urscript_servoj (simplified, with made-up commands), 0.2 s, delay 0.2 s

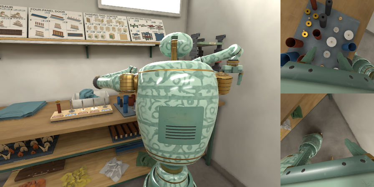R joints 111 -20 63 124 10 140 15, 319 -419 267, 0 0 -100, 0 -100 0, 110. L joints 89 56 -69 112 -122 93 -25, 531 204 146, 26 -32 -91, -78 -62 -1, 69. Torso joints 250. Base. Camera -638 124 445, 96 7 -26, 7 -100 -1
right: servoj([1.9309, -0.3515, 1.0954, 2.1712, 0.1819, 2.4518, 0.2624])
right: rq_move(0)
left: servoj([1.5520, 0.9698, -1.1993, 1.9519, -2.1375, 1.6305, -0.4366])
left: rq_move(96)
set_torso([0.250])
set_base([0.000, 0.000, 0.0000])

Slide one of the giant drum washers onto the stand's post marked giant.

right: servoj([1.9314, -0.3517, 1.0958, 2.1714, 0.1811, 2.4518, 0.2623])
left: servoj([1.5180, 0.8051, -1.2478, 1.8375, -2.1424, 1.5632, -0.5470])
set_base([0.000, 0.000, -0.0003])
